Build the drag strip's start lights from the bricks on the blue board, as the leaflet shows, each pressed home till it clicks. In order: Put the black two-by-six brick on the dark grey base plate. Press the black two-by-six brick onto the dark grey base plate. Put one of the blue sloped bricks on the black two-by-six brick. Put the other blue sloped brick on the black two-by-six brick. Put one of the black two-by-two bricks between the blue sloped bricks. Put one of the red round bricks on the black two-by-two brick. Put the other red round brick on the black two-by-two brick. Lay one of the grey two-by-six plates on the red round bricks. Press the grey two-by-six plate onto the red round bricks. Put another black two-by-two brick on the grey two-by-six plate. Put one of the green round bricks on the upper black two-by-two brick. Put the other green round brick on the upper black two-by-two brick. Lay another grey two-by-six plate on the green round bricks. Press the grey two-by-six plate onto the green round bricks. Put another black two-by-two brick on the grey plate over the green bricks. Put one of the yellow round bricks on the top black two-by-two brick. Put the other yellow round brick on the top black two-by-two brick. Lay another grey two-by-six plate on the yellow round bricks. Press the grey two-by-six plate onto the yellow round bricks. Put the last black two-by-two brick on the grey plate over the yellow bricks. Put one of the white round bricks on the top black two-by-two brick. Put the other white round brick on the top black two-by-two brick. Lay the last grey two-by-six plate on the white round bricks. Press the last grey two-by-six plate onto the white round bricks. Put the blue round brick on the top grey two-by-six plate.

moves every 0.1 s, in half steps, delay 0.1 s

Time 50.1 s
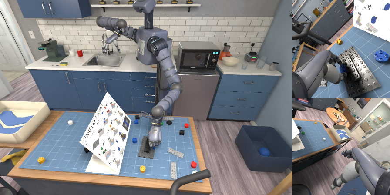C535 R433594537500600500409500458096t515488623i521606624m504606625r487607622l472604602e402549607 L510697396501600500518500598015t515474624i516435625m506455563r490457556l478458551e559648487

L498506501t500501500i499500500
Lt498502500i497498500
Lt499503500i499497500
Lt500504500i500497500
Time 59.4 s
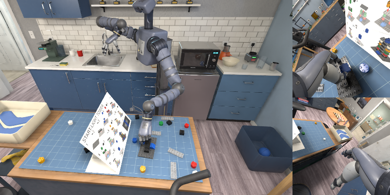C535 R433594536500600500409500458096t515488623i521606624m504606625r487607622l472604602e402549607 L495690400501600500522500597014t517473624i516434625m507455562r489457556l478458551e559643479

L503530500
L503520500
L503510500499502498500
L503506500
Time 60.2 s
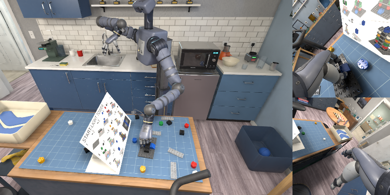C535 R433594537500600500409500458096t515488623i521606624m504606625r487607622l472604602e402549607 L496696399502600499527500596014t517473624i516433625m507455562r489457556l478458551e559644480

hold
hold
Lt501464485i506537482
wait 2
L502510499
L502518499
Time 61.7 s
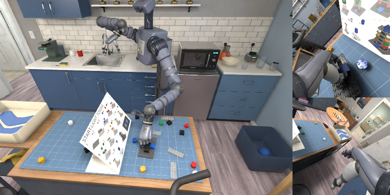C535 R433594537500600500409500458096t515488623i521606624m504606625r487607622l472604602e402549607 L496697399502600499527500596014t517474624i515434625m507455562r489457556l478458551e559644480

L501506502t499502500i499498500
Lt500503500i500497500
Lt500504500i500497500
Lt499508500i500493500m500501505r500502504l500501504
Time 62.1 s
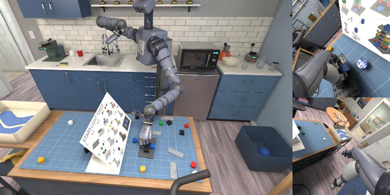C535 R433594537500600500409500458096t515488623i521606624m504606625r487607622l472604602e402549607 L496698399502600499527500596018t517476624i515431625m507455562r489457556l478458551e559644480

Lt498509500i500491500m500502507r500501504l500501503
Li500491500m500501508r500502507l501502506
Lt499501500i500497500m500500506l501500503
Lt499498500i500502500m500500505r500501506l501501505
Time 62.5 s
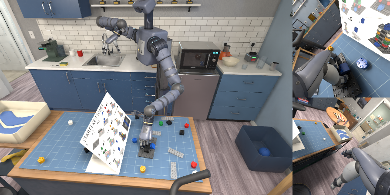C535 R433594536500600500409500458096t515488623i521606624m504606625r487607622l472604602e402549607 L496698399502600500527500596030t515484624i515422625m507457569r490459560l478460555e559644480

Lt500490499i501509499r500500503l501500502
Lt501481497i502518497m500500498r500500499l501500500
Lt502473494i503524494m500500497l501500497
Lt502483496i502514497m500500497r500500497
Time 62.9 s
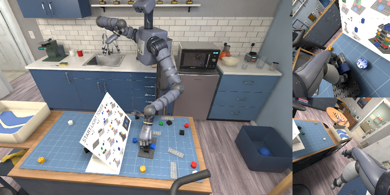C535 R433594536500600500409500458096t515488623i521606624m504606625r487607622l472604602e402549607 L496698399502600500527500596021t515478624i516429624m507456573r490460565l479460558e559644480

Lt500509502i499492502m500500502r500500502l500500502
Lt500511502i499490502m500500504r500500502
L500492500t499515501i498487501
L500476500t499512500i499493500r500500501l500500501
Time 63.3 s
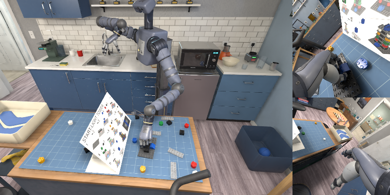C535 R433594537500600500409500458096t515488623i521606624m504606625r487607622l472604602e402549607 L496698399502600500527500596022t515478624i515427626m507457573r490460565l479461558e559644480

L503450503502502499500t500503500i500499500r500500501
L508428509509506498500t500497500
L518412519521514494500i501502500
L531406532536528487500i500501500
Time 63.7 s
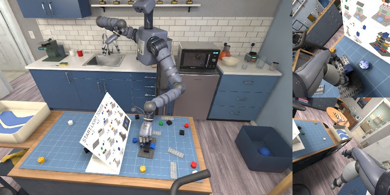C535 R433594536500600500409500458096t515488623i521606624m504606625r487607622l472604602e402549607 L497688400503600502528497596033t515487625i515421626m507456574r490460566l478461559e562641478

L542406549540540483500t500499500
L552408561533550486500
L558412569514556499500
L566414573494558515500
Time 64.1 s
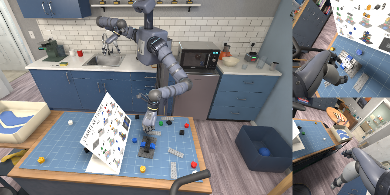C535 R433594536500600500409500458096t515488623i521606624m504606625r487607622l472604602e402549607 L506668410517596523551472581030t515484625i515422626m507456574r490460566l478461559e571628471

L571432572484554525500
L571460569483544527500
L567498567486532524500
L568538568488522520500
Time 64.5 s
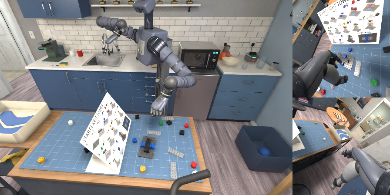C535 R433594537500600500409500458096t515488623i521606624m504606625r487607622l472604602e402549607 L520654425509599509581488557030t515484625i515422626m507456574r490460566l478461559e583630490

L567568570492512512500
L560586568495502504500
L553596565497496500500
L550602562499494498500
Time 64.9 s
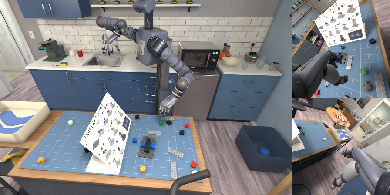C535 R433594536500600500409500458096t515488623i521606624m504606625r487607622l472604602e402549607 L534666439499600502587500549030t515484625i515422626m507456574r490460566l478461559e586636519

L543592550499494498500
L530574535499496498500
L516548520
L506522508500498500500
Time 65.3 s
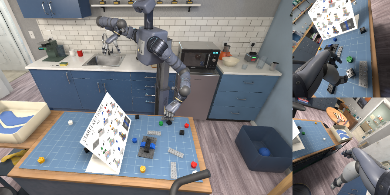C535 R433594537500600500409500458096t515488623i521606624m504606625r487607622l472604602e402549607 L543686450500600500585500552030t515484625i515422626m507456574r490460566l478461559e581637537

L501504502
hold
hold
hold
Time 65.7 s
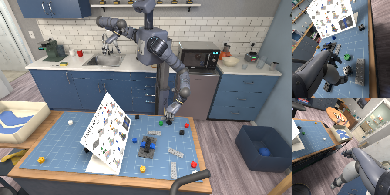C535 R433594536500600500409500458096t515488623i521606624m504606625r487607622l472604602e402549607 L544688451500600500585500553030t515484625i515422626m507456574r490460566l478461559e581638538

hold
L500500500
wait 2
L500522497e489512499
L502542496t500496500i500504500e483518495
L500546497t501491499i501509499m500500499e485516497
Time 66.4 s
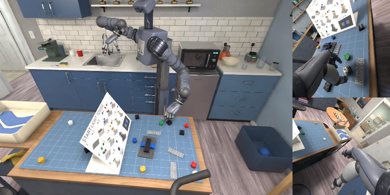C535 R433594536500600500409500458096t515488623i521606624m504606625r487607622l472604602e402549607 L544690451500600500585500553030t515484625i515422626m507456574r490460566l478461559e580638538

L502540499t500497500i500504500m499500500
L500524500t500496500i500505500
Lt500497500i500504500
Lt500496500i500505500
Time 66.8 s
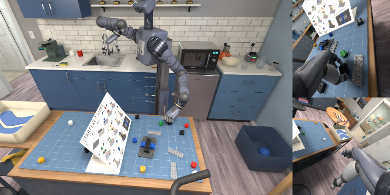C535 R433594536500600500409500458096t515488623i521606624m504606625r487607622l472604602e402549607 L544698450500600500585500553022t515479624i515428626m506457574r490460566l478461559e577641538

Lt500496500i500505500
Lt500496500i500505500
Lt500491498i501509498m501500499
Lt502477493i503523492m501500497r500500497l501500498
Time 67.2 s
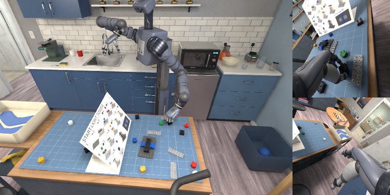C535 R433594536500600500409500458096t515488623i521606624m504606625r487607622l472604602e402549607 L544698450500600500585500553016t515476625i515432626m506457574r490460566l478461559e577641538

Lt504464485i506535484
Lt504463484i506536483m500500497r500500497l501500497
Lt504462484i507537482m500500497r500500497
Lm500500497l501500498
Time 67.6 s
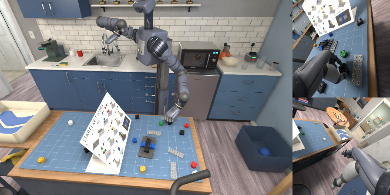C535 R433594536500600500409500458096t515488623i521606624m504606625r487607622l472604602e402549607 L544698450500600500585500553013t515473624i515433625m507457571r490460563l479460557e577641538

Lm500500497r500500497l500500498
Lm500500497l500500498
Lm500500497r500499497l500500498
L500498500
L500486500m500500497r500499498l500499498
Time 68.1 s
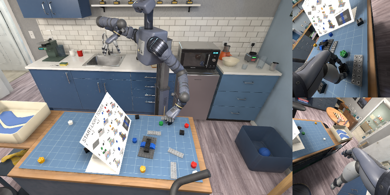C535 R433594536500600500409500458096t515488623i521606624m504606625r487607622l472604602e402549607 L544698450500600500585500553013t515473624i515434625m507456566r490460559l479460554e577641538

L499474498500502500500
L492466491500506500500
L483464475500510500500m500499499r500499499l500499499
L463468450500520500500
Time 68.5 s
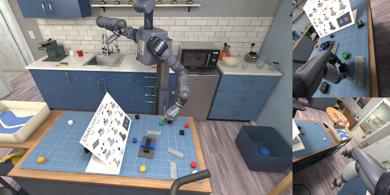C535 R433594537500600500409500458096t515488623i521606624m504606625r487607622l472604602e402549607 L543694450500600500586500552013t515473624i515434625m507456563r490459557l478459552e579640536

L445476429500528500500
L435482416500534500500m500499500r499499499
L431484412500538500500
L430482410500538500500e472498363
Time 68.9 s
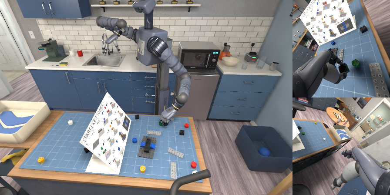C535 R433594537500600500409500458096t515488623i521606624m504606625r487607622l472604602e402549608 L533688436500600500594500534014t515473624i515434625m507455563r490458556l478459551e581640516

L430482410500538500500
L430484413500538500500
L430484413500536500500
L434486415498534501500
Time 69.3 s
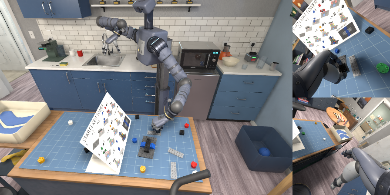C535 R433594536500600500409500458096t515488623i521606624m504606625r487607622l472604602e402549607 L517685417500600501600500505014t515473624i515434625m507455563r489458556l478459551e573638486

L440490422498532501500
L456500443500526500500
L473508463500516500500
L487508484
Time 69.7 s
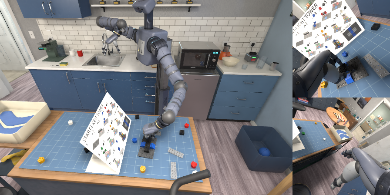C535 R433594536500600500409500458096t515488623i521606624m504606625r487607622l472604602e402549607 L505683400500600501598500482014t515473624i515434625m507455563r489458556l478459551e558631464

L496502495497502500500
hold
hold
hold
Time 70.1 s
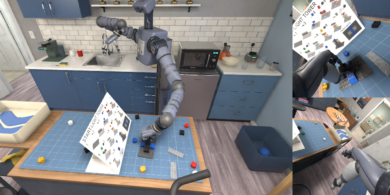C535 R433594536500600500409500458096t515488623i521606624m504606625r487607622l472604602e402549607 L503684398501600500598499478014t515473624i515434625m507455563r489458556l478459551e555630461

hold
hold
L500500503
hold
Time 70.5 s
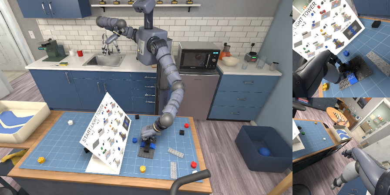C535 R433594536500600500409500458096t515488623i521606624m504606625r487607622l472604602e402549607 L503684398501600500598499479014t515473624i515434625m507455563r489458556l478459551e555630461

hold
L498512501
L498524501500498500500
L498528501
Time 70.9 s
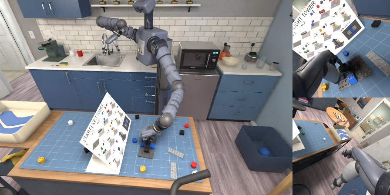C535 R433594536500600500409500458096t515488623i521606624m504606625r487607622l472604602e402549607 L503686398501600500598499479014t515473624i515434625m507455563r489458556l478459551e555631461

L500526500
L500520500
L500514500
hold
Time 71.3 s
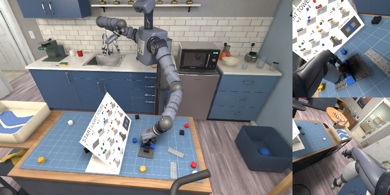C535 R433594536500600500409500458096t515488623i521606624m504606625r487607622l472604602e402549607 L503691398501600500598499480014t515473624i515434625m507455563r489458556l478459551e553632462

hold
hold
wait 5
L500504497
hold
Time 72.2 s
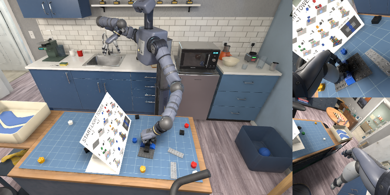C535 R433594537500600500409500458096t515488623i521606624m504606625r487607622l472604602e402549607 L503691398501600500598499480014t515473624i515434625m507455563r489458556l478459551e553632462

hold
hold
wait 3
L500510500
L500518500
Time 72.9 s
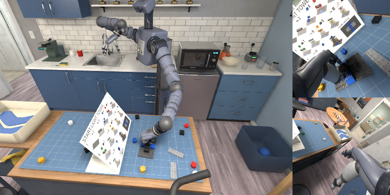C535 R433594537500600500409500458096t515488623i521606624m504606625r487607622l472604602e402549607 L503691398501600500598499479014t515473624i515434625m507455563r489458556l478459551e553632462

L500524497
L500528497
L500526497
hold
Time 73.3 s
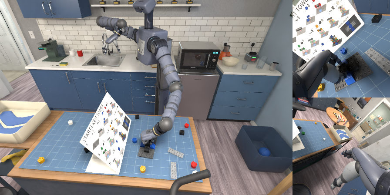C535 R433594537500600499409500458096t515488623i521606624m504606625r487607622l472604602e402549607 L503692398500600499598500479014t516473624i516434625m507455563r489458556l478459551e551632461

L502516499
L500506500t503471489i505529488
L500506500t501490497i501511497
Lt500501500i501499500
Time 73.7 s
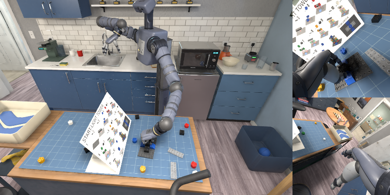C535 R433594537500600500409500458096t515488623i521606624m504606625r487607622l472604602e402549607 L503692398501600499598499479014t515473624i515434625m507455563r489458556l478459551e552632461

Lt500502500i501498500
Lt501503500i501497500
Lt500503500i500496500
L500500500t500508500i500492500m500501505r500500503l500501501
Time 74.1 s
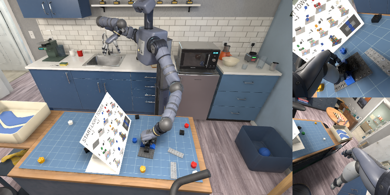C535 R433594537500600500409500458096t515488623i521606624m504606625r487607622l472604602e402549607 L502693398501600500598499479019t515477624i516431625m507455563r489458556l478459551e552633462

Lt499505500i499490500m500501506r500501504l501502505
Lt500503500i499491500m500500506r500502507l501501504
Li500499500m499500506r500500504
Lt500499500i500503500m499501505r500500503l500500502
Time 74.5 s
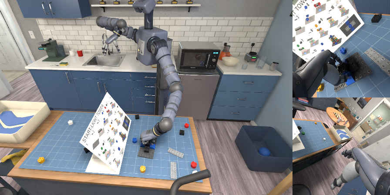C535 R433594536500600500409500458096t515488623i521606624m504606625r487607622l472604602e402549607 L503693398501600500598499480029t515482624i515422625m507456568r490459560l478460555e552633462

Lm500501504r500500502
Lr500500502l500500502
Lm500500501r500500502
Ll501500502
L500496500t500503500i500498500
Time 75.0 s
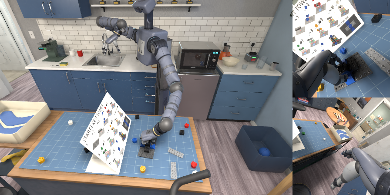C535 R433594536500600500409500458096t515488623i521606624m504606625r487607622l472604602e402549607 L503693398501600500598499480026t515482624i515424625m506457574r490459565l478460558e552633462

L500482500r500501501
L503466500t500502500l500501501
L511450507500498500500
L524440517500494500500
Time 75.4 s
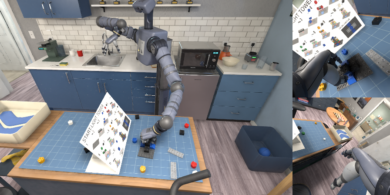C535 R433594536500600500409500458096t515488623i521606624m504606625r487607622l472604602e402549607 L503688398501600500598499480029t515484624i515423625m506457574r490460566l478461559e554632462

L549444535500484500500
L575456552501476502500
L597468560501468502500
L609476561500464500500
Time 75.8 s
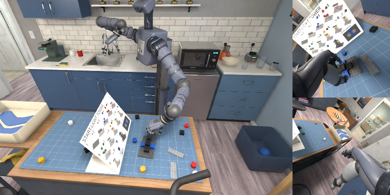C535 R433594536500600500409500458096t515488623i521606624m504606625r487607622l472604602e402549607 L515677406500600500600500493029t515484624i515423625m506457574r490460566l478461560e567632471

L615484554500460500500
L616492548503456500500
L616504548503454500500
L612516553502452499500
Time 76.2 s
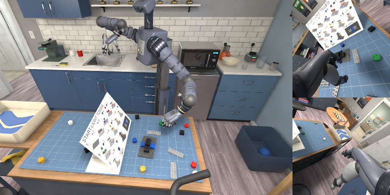C535 R433594536500600500409500458096t515488623i521606624m504606625r487607622l472604602e402549607 L540673417499600500597501524029t515484624i515423625m506457574r490460566l478461560e580635493

L604528562502454499500
L595538570502456499500
L589546575502458499500
L580548574500460500500
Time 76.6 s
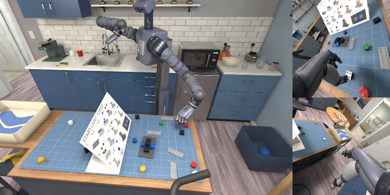C535 R433594536500600500409500458096t515488623i521606624m504606625r487607622l472604602e402549607 L562680431500600500583500556029t515484624i515423625m506457574r490460566l478461560e584637517

L565542561499468498500
L545532543499478498500
L523518522500488500500
hold
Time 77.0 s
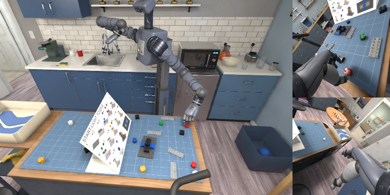C535 R433594537500600500409500458096t515488623i521606624m504606625r487607622l472604602e402549607 L575688443500600500569500572029t515484624i515423625m506457574r490460566l478461560e581638534

hold
hold
hold
hold
hold
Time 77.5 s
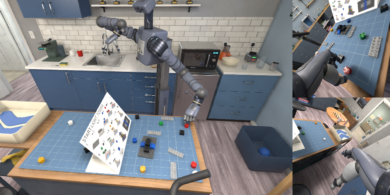C535 R433594536500600500409500458096t515488623i521606624m504606625r487607622l472604602e402549607 L575688443500600500569500573029t515484624i515423625m506457574r490460566l478461560e580638536

hold
L500522497502502499500
L502542496t500497500i500503500
L500546497500502500500t501491499i501508499m500500499r500500499l501500499
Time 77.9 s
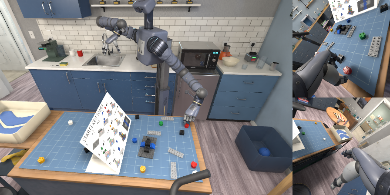C535 R433594536500600500409500458096t515488623i521606624m504606625r487607622l472604602e402549607 L575690443500600500569500572029t515484624i515423625m506457574r490460566l478461560e580639535

L499540498t500497500i500502500m500500501r501500500l501500500
L500524500t500496500i500504500m500500501
Lt499498501i499503501m500500501r500500501
hold
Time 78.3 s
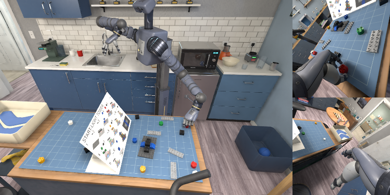C535 R433594536500600500409500458096t515488623i521606624m504606625r487607622l472604602e402549607 L575698442500600500570500572022t515479624i515427625m506457575r491460566l479461559e578641533

Lt500496500i500504500
L500500500t500495500i500506500
Lt500495500i500506500
Lt501493498i501508498m500500499r500500499
Lt502478493i503522492m500500497r500500497l500499498
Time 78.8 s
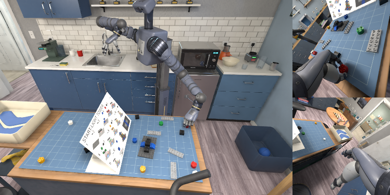C535 R433594536500600500409500458096t515488623i521606624m504606625r487607622l472604602e402549607 L575698442500600500570500572016t515475625i515432626m506457575r490460566l479461560e578641533

Lt504465485i506534484l501500497
Lt504462483i506535483m500500497r500500497l501500497
Lt504461483i507536483m500500497r500500497l501500497
Lt504462484m500500497r500500497
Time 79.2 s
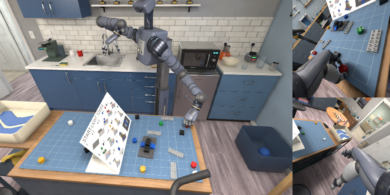C535 R433594536500600500409500458096t515488623i521606624m504606625r487607622l472604602e402549607 L575698442500600500570500572013t515473624i516433625m506457571r490460563l479461557e578641533

Lm500500497r500500497l500500498
Lt505462483m500500497r500500497l500500498
L500498500
L500486500m500500497r500499497l500499498e498502501
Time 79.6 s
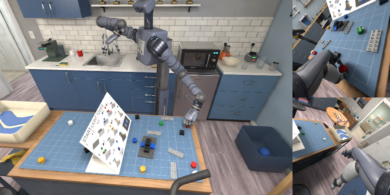C535 R433594536500600500409500458096t515488623i521606624m504606625r487607622l472604602e402549607 L575698442500600500570500572013t515473624i515434625m506457567r490460559l479461554e578641533

L499472498
L488458492500504500500m500500497
L472452481500510500500m500499498r499499499l500499499
L445458460500522500500
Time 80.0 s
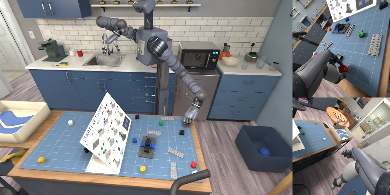C535 R433594536500600500409500458096t515488623i521606624m504606625r487607622l472604602e402549607 L574691441500600500571500570013t515473624i515433625m506456564r490459557l479460552e579640533

L419470442500532500500
L402482430500538500500m500499499r500498499l500499499
L397490424500542500500
L396490425500542500500
